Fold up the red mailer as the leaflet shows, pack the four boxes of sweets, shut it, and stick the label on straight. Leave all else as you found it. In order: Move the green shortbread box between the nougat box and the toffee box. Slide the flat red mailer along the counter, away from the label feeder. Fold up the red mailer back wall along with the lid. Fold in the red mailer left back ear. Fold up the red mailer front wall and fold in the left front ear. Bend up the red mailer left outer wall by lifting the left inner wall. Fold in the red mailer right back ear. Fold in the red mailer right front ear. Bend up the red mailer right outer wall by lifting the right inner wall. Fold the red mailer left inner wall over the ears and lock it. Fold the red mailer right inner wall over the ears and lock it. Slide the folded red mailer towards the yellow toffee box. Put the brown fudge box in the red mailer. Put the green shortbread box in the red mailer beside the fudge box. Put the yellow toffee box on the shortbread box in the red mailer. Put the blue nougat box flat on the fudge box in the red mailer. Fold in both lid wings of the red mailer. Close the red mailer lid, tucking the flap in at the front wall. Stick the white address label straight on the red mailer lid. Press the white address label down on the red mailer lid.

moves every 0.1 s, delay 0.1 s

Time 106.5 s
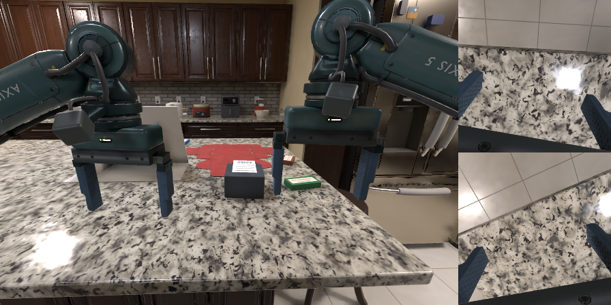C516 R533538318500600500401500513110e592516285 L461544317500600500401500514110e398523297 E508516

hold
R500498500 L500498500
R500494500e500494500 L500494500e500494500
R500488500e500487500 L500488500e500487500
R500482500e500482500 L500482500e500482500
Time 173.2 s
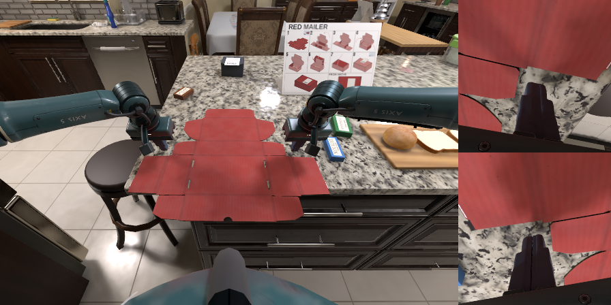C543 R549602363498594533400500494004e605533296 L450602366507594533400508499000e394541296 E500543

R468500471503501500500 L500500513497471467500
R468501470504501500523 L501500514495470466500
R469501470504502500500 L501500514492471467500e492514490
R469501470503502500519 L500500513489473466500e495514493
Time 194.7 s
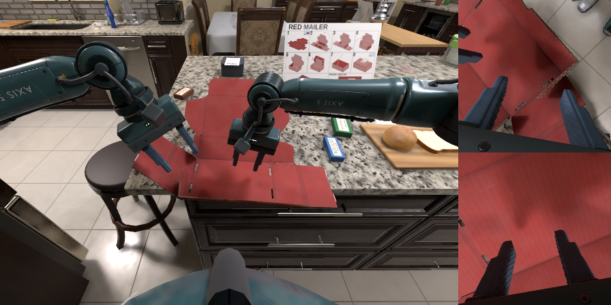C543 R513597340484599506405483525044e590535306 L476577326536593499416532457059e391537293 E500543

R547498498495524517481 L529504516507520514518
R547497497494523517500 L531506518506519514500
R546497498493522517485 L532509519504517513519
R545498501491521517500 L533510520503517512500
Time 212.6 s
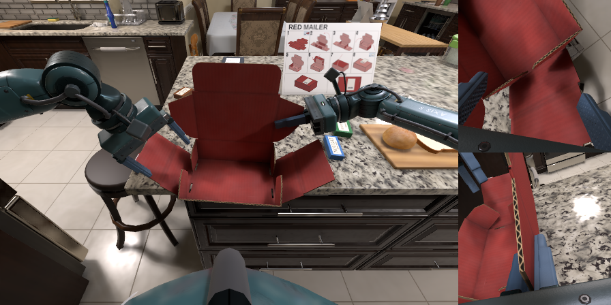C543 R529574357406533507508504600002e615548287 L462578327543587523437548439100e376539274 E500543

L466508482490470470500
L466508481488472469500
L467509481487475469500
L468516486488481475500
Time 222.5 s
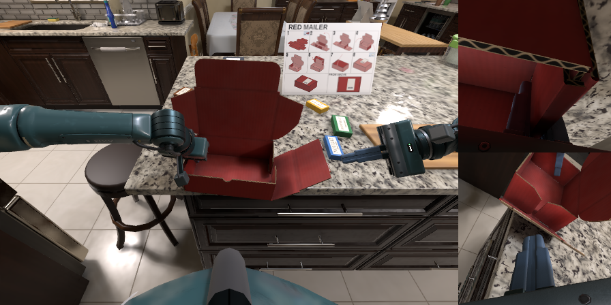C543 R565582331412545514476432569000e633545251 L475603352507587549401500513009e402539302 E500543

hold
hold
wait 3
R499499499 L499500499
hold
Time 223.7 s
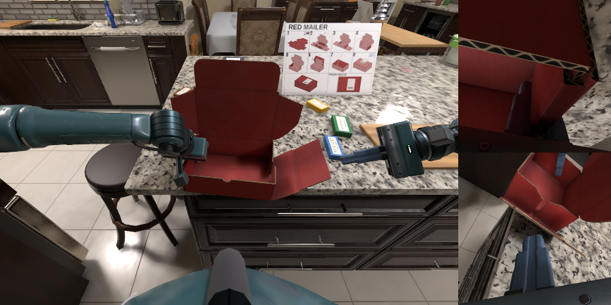C543 R565584332412545514475430567000e633545252 L475603352507587549401501512009e402539301 E500543

R473521506512494498500e495506516
R469508505512494497500
R471496504512494496500
R473488503512494495500
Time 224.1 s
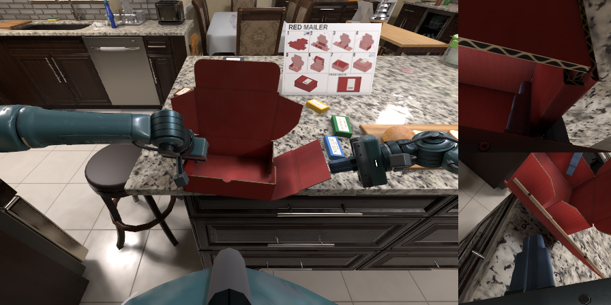C543 R554593334412545514467420550000e631549259 L475603352507587549401500512009e402539301 E500543

R474483504511493495500
R474484504511493493500
R473489504512492491500
R473491503512492490500
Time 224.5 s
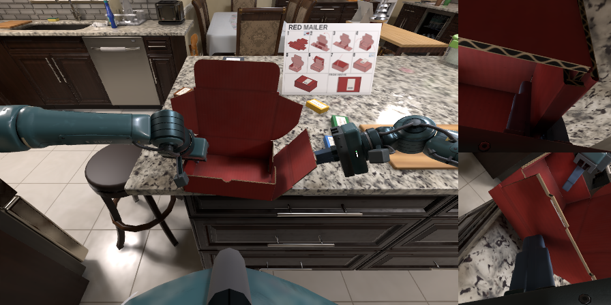C543 R541587336416552514453416529000e628548267 L475603352507587549401501513009e402539301 E500543

R474493503510492488514
R478497502505492481510e484483531
R483500502500493473520
R488503502498496469500
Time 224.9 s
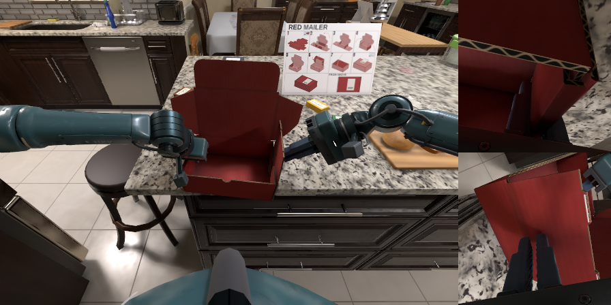C543 R531585337426566511435425513010e624544276 L474603352507587549401501513009e402539301 E500543

R491506502499499469525
R494506501500501470500
R495507501500502471517
R495510501501502474500
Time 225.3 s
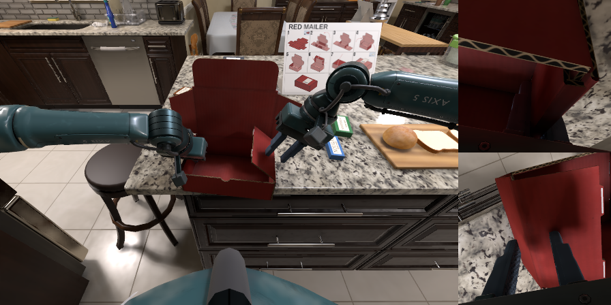C543 R528586338463593508408462511035e611533291 L474603352507587549401501513009e401539301 E500543

R496512501502501477505
R498516502504501483500e472489516
R498519503507501489500
R501522507511501493500
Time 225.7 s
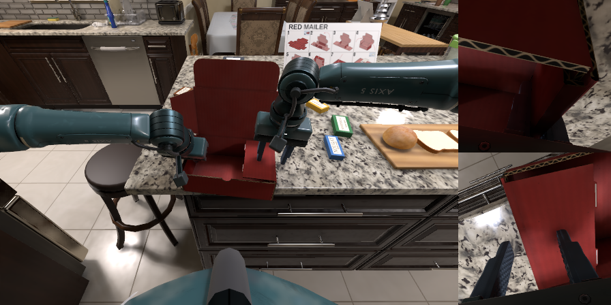C543 R526592339499599515401497512049e595525302 L474603352507587549401500512009e402539301 E500543

R502522511515501496494
R503521513516500497500
R504518513515500498490
R505516513514500498500
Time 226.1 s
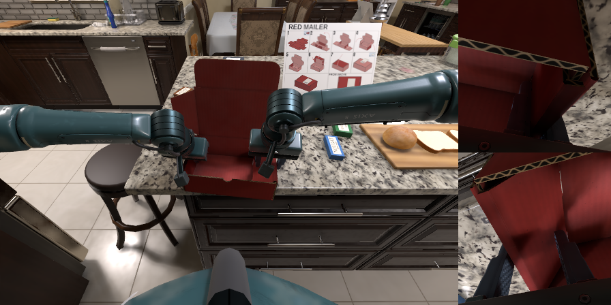C543 R526599343504594533401500513043e593527303 L475603352507587549401501512009e402539301 E500543

R504514513513500498500
R502508508
R501502503502500500493
R503500500
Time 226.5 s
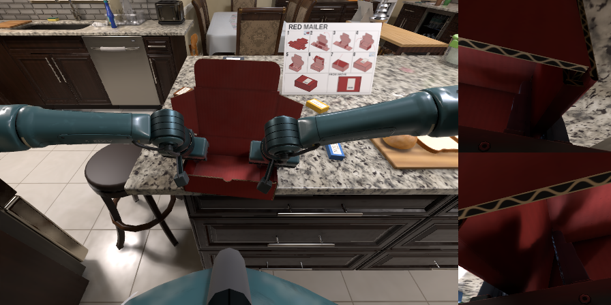C543 R527605348506587549401500512035e593530304 L475603352507587549401501512009e402539301 E500543

R504499499500500500492
R505499499
R506499500500501499490
R506499500
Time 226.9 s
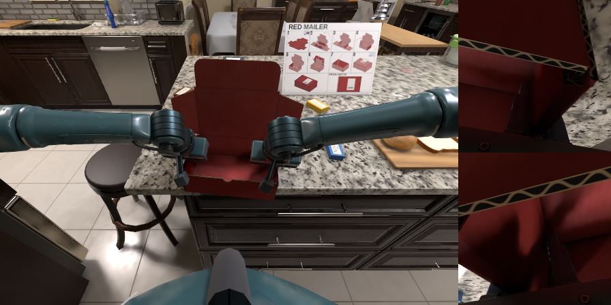C543 R528604347505587549401499512026e594530303 L475603352507587549401501513009e402539301 E500543

R506499500500501499490
R505499500499500498490
R503499500499500498493
R502499500500501499494
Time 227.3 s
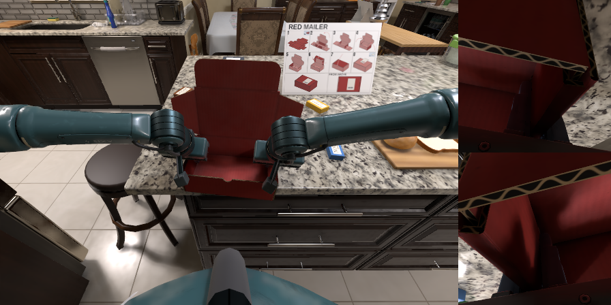C543 R530604347505587549401499512012e596530302 L475603352507587549401501513009e402539301 E500543

R501499500500501499495
R501499500500501500495
hold
hold
L499500500500499501500
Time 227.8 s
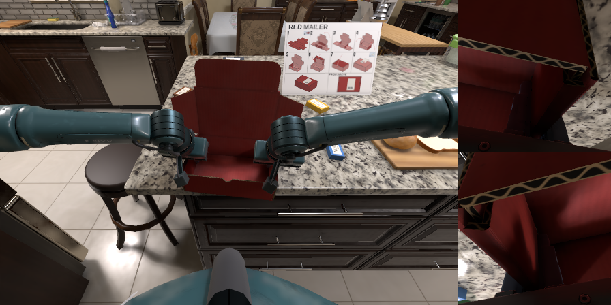C543 R530604347506587549401500512009e595530302 L475603352507587549401501513009e402539301 E500543

hold
hold
R500499500500501500509
hold
R500502500
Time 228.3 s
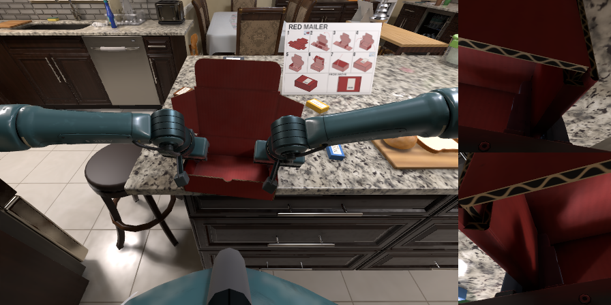C543 R530604347506587549401500513009e595530302 L475603352507587549401501513009e402539301 E500543

R501507500
R501510500500500500515
R501512500
R501511500500500499497
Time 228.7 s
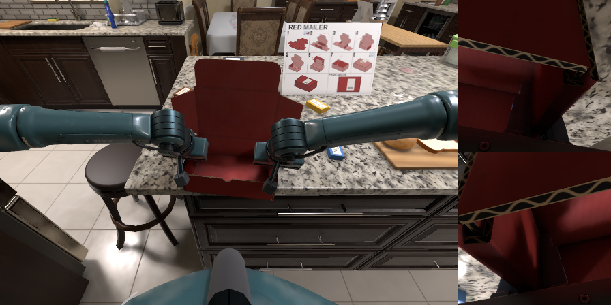C543 R530605348505587550401499512018e596531303 L475603352506587549401500512009e402539302 E500543

R501513500
R501514500
R502514500
R502514501501501499500
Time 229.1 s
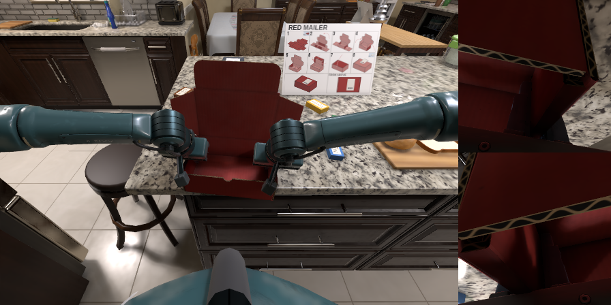C543 R530606348505587549401499512015e595531303 L475603352506587549401500512009e402539302 E500543

hold
R502513501
hold
hold
R502501501
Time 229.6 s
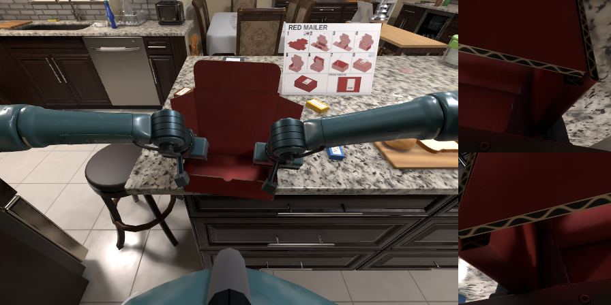C543 R530606348505588548401499513015e595531303 L475603352506587549401500512009e402539302 E500543

R503491503 L501500503
R509489514503499499500 L510499512500499500500
R516492524502498500500 L519499522500497500500
R521498528501497500500 L525500527500496501500
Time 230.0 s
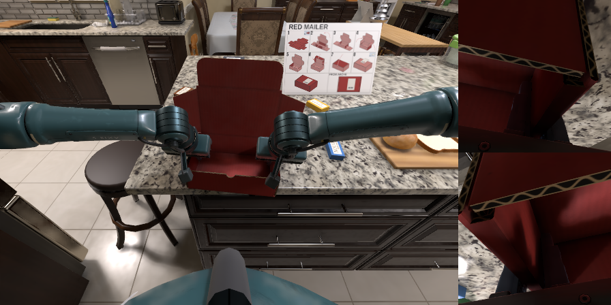C543 R533603351506587549401500512015e597530302 L478602355506587549401501511009e404539303 E500543

R521499528501497500500 L524500528500497501500
R519499527500497500500 L523499527501497500500
R518500528500497500500e503499498 L523499527501496500500
R519500528500497500500 L525500527501496500500
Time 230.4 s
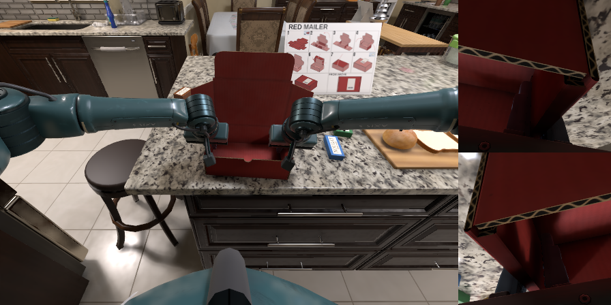C543 R542603364504587549400500507016e601530299 L488603368503587549400500507009e418540309 E500543

R518500527500497500500 L525501527500495500500
R517501527500497500500 L525502527501495500500
R515502527501497500500 L524502526501495500500
R514502527501497501500 L516501516
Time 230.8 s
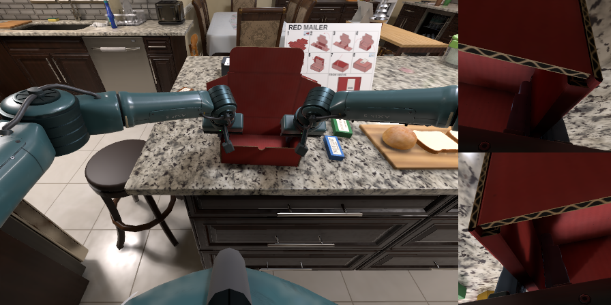C543 R552603376502587549400500504017e602532299 L498603380502587549400501503009e433542312 E500543

R513503524500497501500 L507501505501496501500
R509501516500498500500
R503500505 L499500500
hold
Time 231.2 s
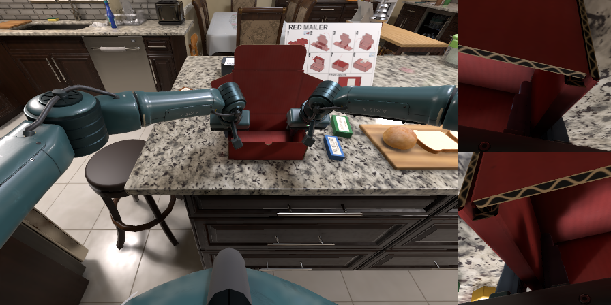C543 R556604385500587550400500500015e600534300 L501603382500587549400501500009e440543313 E500543

hold
R501500500500500500517 L499500501500500500523
hold
L500501500
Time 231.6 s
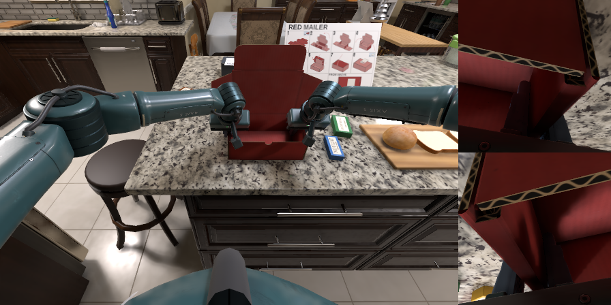C543 R557604385500587550400500500024e600534300 L501603382501587549400501500017e440543313 E500543

hold
hold
hold
R499497498 L500496498
R499481489 L500481490
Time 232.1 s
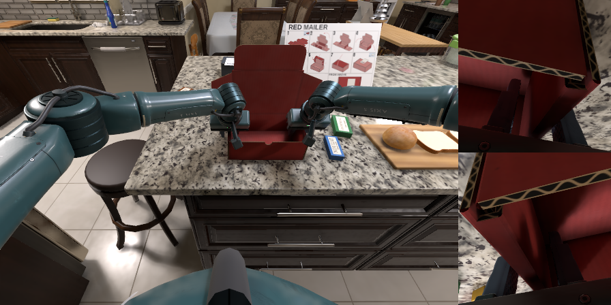C543 R557604385500587550400500500032e600534300 L501604382500587549400500500032e440543313 E500543

R500464480 L500464480
R500457473 L498457474
R500460469498500500500 L492462473499499500500
R500471456492500500500e516479480 L473475473497496499500
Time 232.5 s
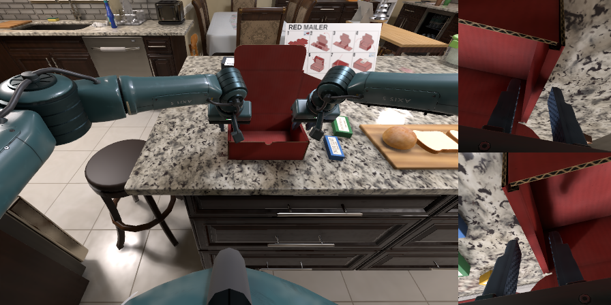C543 R556589375500587550400500500032e608526293 L500588373500587550400500500032e432533312 E500543

R500481441487500500500 L453488471494493498500
R501486434485500500500 L443494470493492497500
R501487432484500500500 L441495470494492498500
R502488432484500500500 L440497469493492498500
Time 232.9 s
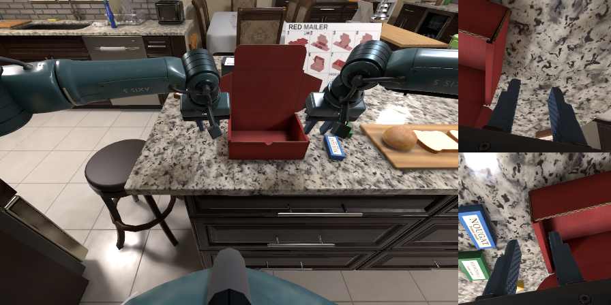C543 R557580354500593537400500500032e614521285 L483583362499590544400503492032e416531307 E500543

R502488437485500500500e513493479 L440497469493492498500
R501493460490500500500e507495487 L440496470493491498500
R500498485 L440495470493491499500e455498461
R500501498498500500500 L441496470493492499500e458499457
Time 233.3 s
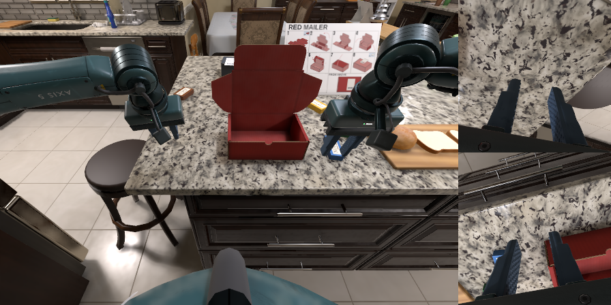C543 R558575329500598519400500500032e620519276 L457580349497593536402504479032e393530294 E500543

L440496469494491499500
L440496468494491499500
L440496469493492499500
L440496469493491499500
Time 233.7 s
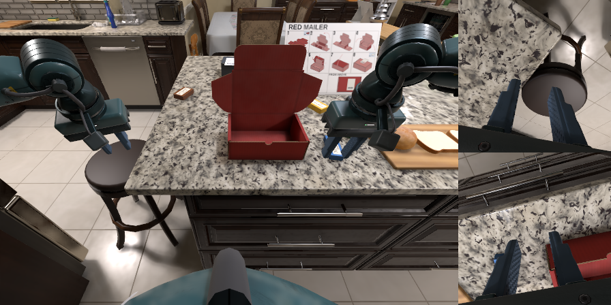C543 R558576329500598517400500500032e620519276 L431578335494596528406504467032e376532274 E500543

L440496468494491500500
L440495468494491500500
L444495470494492500500
L465497482496495500500
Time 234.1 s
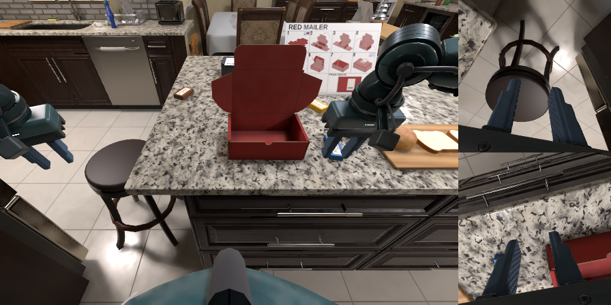C543 R558576329500599517400500500032e620519276 L406576322492598518411501455032e367536252 E500543

L488500494
hold
hold
hold
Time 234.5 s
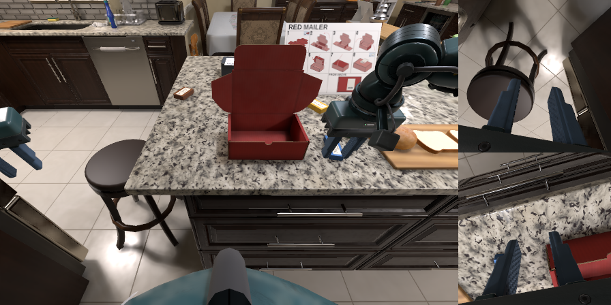C543 R558576329500599517400500500032e620519276 L397576317492599515413500451032e366537245 E500543

B500502498
B500504494
B501508489
B501511484
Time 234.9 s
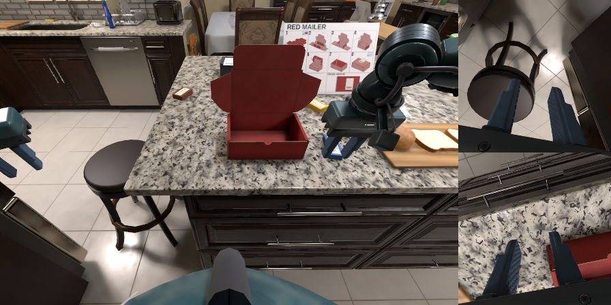C543 R558576329500599517400500500032e620519276 L397576317491599515413500451032e366537245 E500543

B501514480
B501517476
B501520472
B501523469
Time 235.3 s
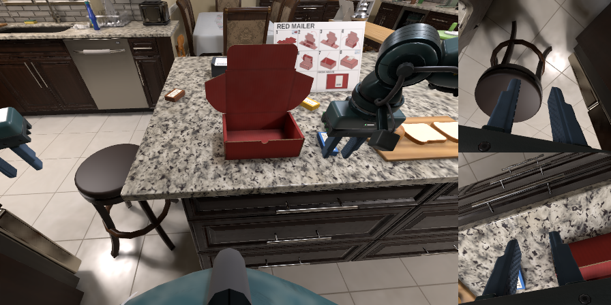C543 R558576329500599517400500500032e620519278 L397576317491599515413500451032e367537244 E500543

B502525465
B502527461
B502529458
B503531456
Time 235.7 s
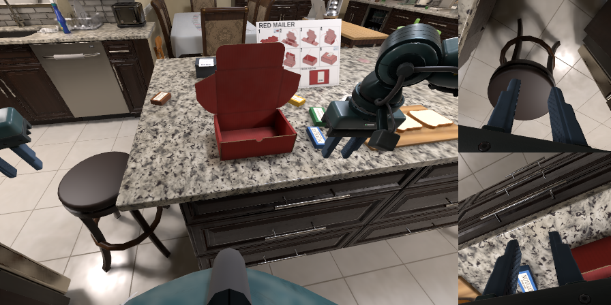C543 R558576329500599517400500500032e621519278 L397576317491599515413500451032e367537243 E500543

B503533454
B503535451
B503537449
B503537447
